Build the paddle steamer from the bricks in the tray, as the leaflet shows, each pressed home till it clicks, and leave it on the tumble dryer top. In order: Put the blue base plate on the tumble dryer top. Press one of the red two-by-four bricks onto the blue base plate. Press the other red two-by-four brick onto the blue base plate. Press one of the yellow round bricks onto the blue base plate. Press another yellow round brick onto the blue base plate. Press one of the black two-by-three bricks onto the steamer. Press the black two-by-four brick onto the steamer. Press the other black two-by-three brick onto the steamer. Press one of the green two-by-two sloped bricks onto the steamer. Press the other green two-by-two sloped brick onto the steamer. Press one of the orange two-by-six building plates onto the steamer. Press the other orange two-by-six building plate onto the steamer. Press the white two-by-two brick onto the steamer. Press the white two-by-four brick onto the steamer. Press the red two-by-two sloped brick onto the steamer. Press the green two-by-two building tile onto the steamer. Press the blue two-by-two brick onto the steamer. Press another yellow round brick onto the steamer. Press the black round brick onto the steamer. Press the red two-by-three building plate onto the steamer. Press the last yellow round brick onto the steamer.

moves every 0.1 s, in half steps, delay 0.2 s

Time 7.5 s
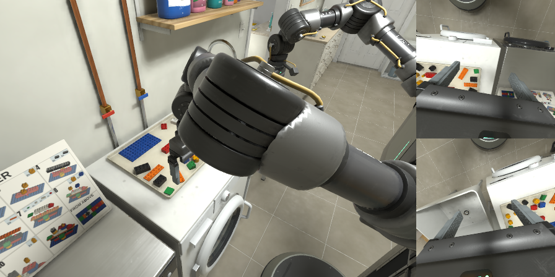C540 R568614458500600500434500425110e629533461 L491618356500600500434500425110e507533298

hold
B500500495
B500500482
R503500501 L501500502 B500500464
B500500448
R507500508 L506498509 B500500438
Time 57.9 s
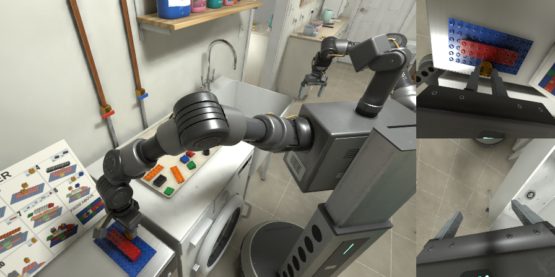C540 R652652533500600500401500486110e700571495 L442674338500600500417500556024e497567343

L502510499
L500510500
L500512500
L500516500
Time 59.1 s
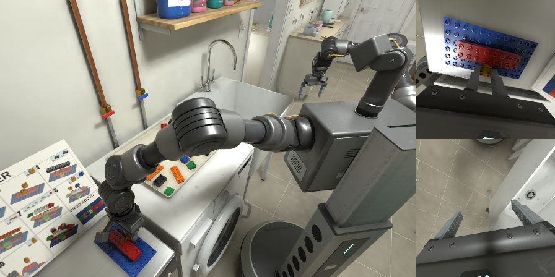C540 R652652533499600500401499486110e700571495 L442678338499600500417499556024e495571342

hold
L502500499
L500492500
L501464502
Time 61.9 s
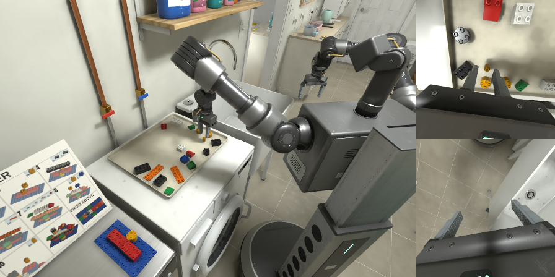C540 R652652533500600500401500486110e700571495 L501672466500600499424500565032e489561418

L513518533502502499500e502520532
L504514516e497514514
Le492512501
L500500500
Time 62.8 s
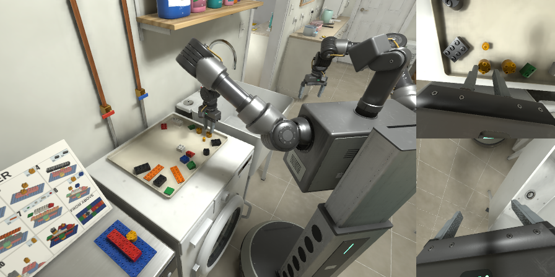C540 R652652533500600500401500486110e700571495 L506675477500600500425500566032e491566431

L503482497500554500500
L504494499500564500500e498500494
L502500499500564500500e490512496
L502504499500554500500
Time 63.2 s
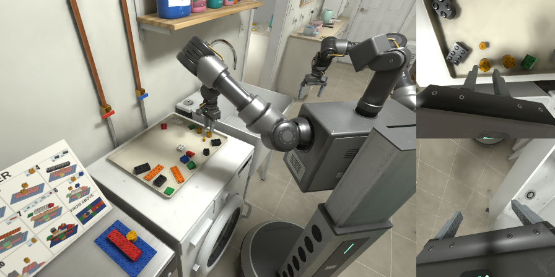C540 R652652533500600500401500486110e700571495 L506672477500600500438500578032e492563430

L502510499500538500500
L502516499500522500500
L502514499500510500500
L500508500
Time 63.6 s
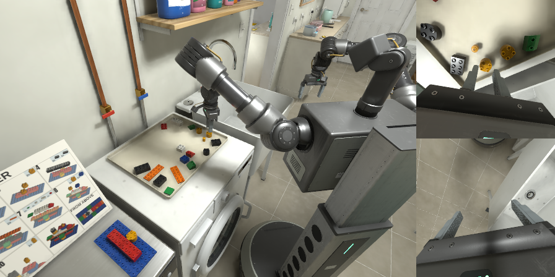C540 R652652533500600500401500486110e700571495 L507673477500600500476500597032e491565430

hold
hold
hold
L500508500500502500500
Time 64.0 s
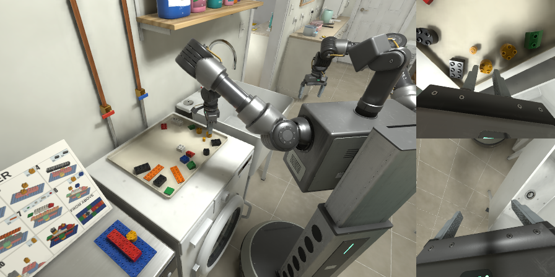C540 R652652533500600500401500486110e700571495 L507675477500600500482500598032e490566431

L498518501
L498520501500502500500
L500512500
L502506499
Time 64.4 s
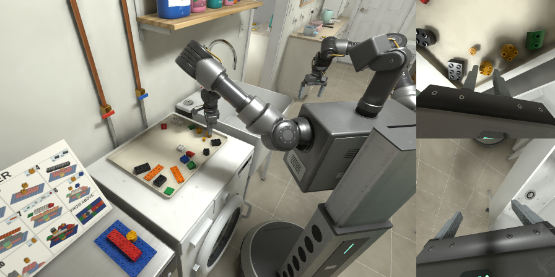C540 R652652533500600500401500486110e700571495 L507678477500600500483500599032e490567432

hold
L500500500
L500500500500500500467
hold
hold
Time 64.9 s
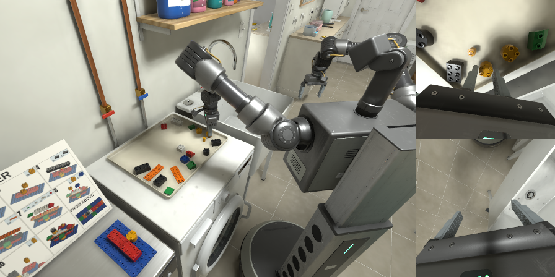C540 R652652533500600500401500486110e700571495 L507679477500600500484500599032e490568432

hold
hold
hold
L500466500
L496436495
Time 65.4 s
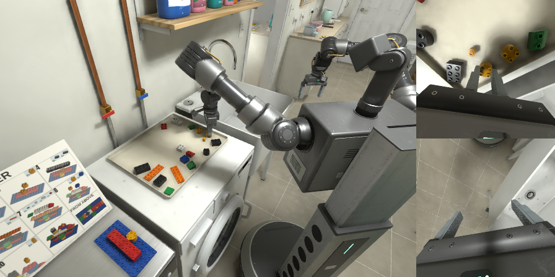C540 R652652533500600500401500486110e700571495 L507679477500600500484500599024e490568433

L479438459501494502500
L463462418500488500500
L449482393500484500500
L443496385500482500500
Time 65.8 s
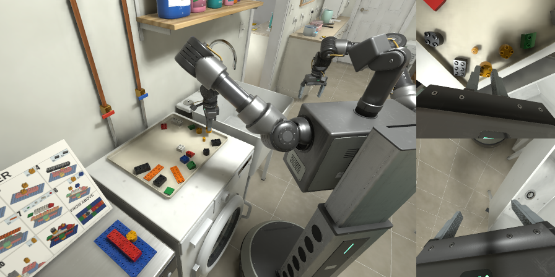C540 R652652533500600500401500486110e700571495 L505669474499600500482500598024e490563425

L445502384498482501500
L448502387498484501500
L449500389498484501500
L448502387498484501500e512506385
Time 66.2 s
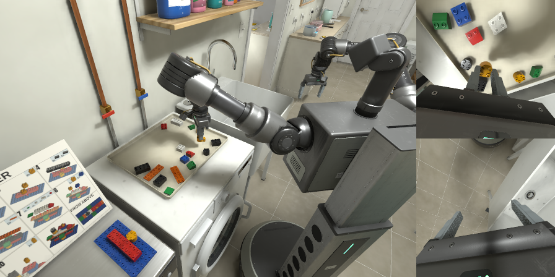C540 R652652533500600500401500486110e700571495 L494667451500600501470499595024e480568397

L446502386496482501500e531480395
L445500384498482501500e542472401
L445498384498482501500
L443498380498482501500
